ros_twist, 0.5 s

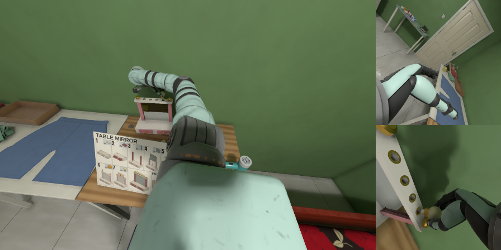R 297 -759 287, -57 -8 -82, 15 -99 -1, 25, tips 13 19 105, 18 57 105, 4 56 105. L 408 108 363, 48 -88 1, -84 -46 29, 81, tips 13 10 103, 18 -89 104, 3 -89 105. Base. Head -80 45. Camera 31 -83 722, 9 -70 -71, -98 -17 5

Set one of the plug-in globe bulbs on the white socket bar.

right_twist: {linear: {x: -0.001, y: 0.001, z: -0.002}, angular: {x: -0.01, y: 0.00, z: 0.00}}
right_gripper: {position: 0.011}
right_thumb: {thumb_x: 0.000, thumb_y: 0.000, thumb_z: 0.000}
right_index: {index_x: 0.000, index_y: 0.000, index_z: 0.000}
right_middle: {middle_x: 0.000, middle_y: 0.000, middle_z: 0.000}
left_twist: {linear: {x: 0.000, y: 0.000, z: 0.000}, angular: {x: 0.00, y: 0.00, z: 0.00}}
left_gripper: {position: 0.081}
left_thumb: {thumb_x: 0.000, thumb_y: 0.000, thumb_z: 0.000}
left_index: {index_x: 0.000, index_y: 0.000, index_z: 0.000}
left_middle: {middle_x: 0.000, middle_y: 0.000, middle_z: 0.000}
cmd_vel: {linear: {x: 0.000, y: 0.000}, angular: {z: 0.000}}
head: {pan: 0.00, tilt: 0.00}
